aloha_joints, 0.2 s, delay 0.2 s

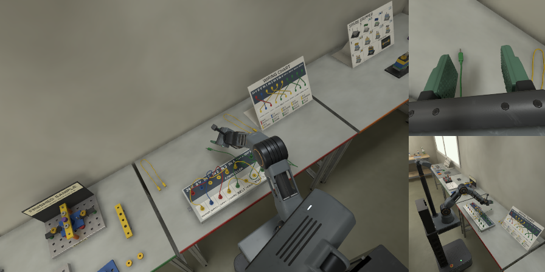R joints 10 40 100 120 26 15, 676 -38 174, 80 25 -55, 50 -78 38, 60. Torso joints 581. Base. Camera -36 318 1287, 55 -22 -81, -54 -83 -13
[0.178, 0.701, 1.743, 2.089, 0.458, 0.259, 0.63, 0.581, 0.000, 0.000, 0.000]

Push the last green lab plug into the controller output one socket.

[0.128, 0.967, 1.527, 2.212, 0.506, 0.557, 0.63, 0.581, 0.000, 0.000, 0.000]
